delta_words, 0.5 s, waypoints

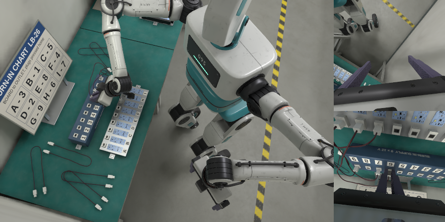R -317 1106 585, -62 76 18, -28 0 -96, 12. L 142 924 150, 0 100 0, 50 0 -87, 128. Base. Camera 1183, 2 91 42, 100 -2 0

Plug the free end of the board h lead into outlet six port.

R up 2 tipright 1 open 13 L up 1 B500500500
